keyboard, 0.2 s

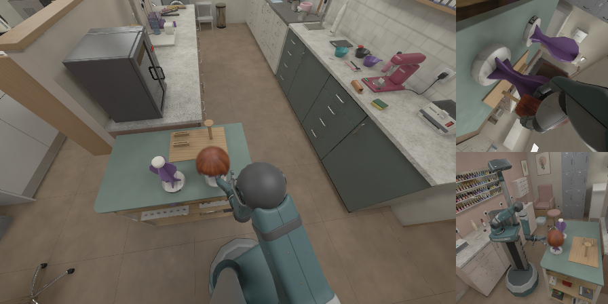R -1 723 343, 25 26 93, -97 0 26, 22, tips 15 28 124, 21 66 125, 4 65 125. Base. Head 63 57. Camera 891, 0 84 54, 100 0 0

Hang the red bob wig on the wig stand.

> a1 x3 thumb 0 1 0 index 0 1 1
